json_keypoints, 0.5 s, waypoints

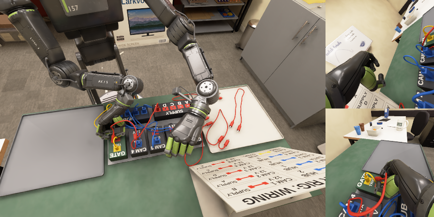R 527 -88 61, 59 -16 -79, -26 -97 0, 9, tips 18 30 107, 18 64 108, 6 44 74, -10 40 66, -22 39 59. L 704 75 147, 41 -36 -84, -29 82 -49, 13, tips 17 -27 107, 17 -67 108, 6 -43 75, -10 -40 66, -21 -39 60. Base. Camera 812 -50 625, -48 29 -82, 46 89 5
{"right": {"points": [456.2, -68.7, 156.4, 530.3, -73.9, 61.1, 522.8, -101.8, 61.2], "thumb": [17.8, 30.1, 106.5], "index": [17.7, 64.4, 107.8], "middle": [6.1, 43.5, 74.0], "ring": [-9.9, 39.9, 65.8], "little": [-21.5, 38.8, 59.4]}, "left": {"points": [654.9, 117.7, 247.8, 699.6, 88.6, 139.0, 709.2, 61.5, 155.2], "thumb": [16.8, -27.3, 106.7], "index": [17.4, -67.0, 107.6], "middle": [6.3, -43.4, 74.6], "ring": [-9.9, -40.0, 66.5], "little": [-21.4, -38.7, 60.0]}, "base": [0.0, 0.0, 0.000]}

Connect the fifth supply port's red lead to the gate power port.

{"right": {"points": [461.2, -68.3, 157.0, 535.6, -73.5, 61.8, 527.8, -102.1, 61.9], "thumb": [18.2, 30.0, 106.5], "index": [17.6, 64.3, 107.7], "ring": [-9.9, 39.9, 65.7], "little": [-21.4, 38.8, 59.4]}, "left": {"points": [655.0, 117.7, 247.8, 699.7, 88.9, 139.0, 709.3, 61.6, 155.2], "thumb": [16.8, -27.1, 106.8], "index": [17.1, -68.1, 107.8], "middle": [6.3, -43.7, 74.3], "little": [-21.3, -39.6, 59.7]}, "base": [0.0, 0.1, 0.000]}
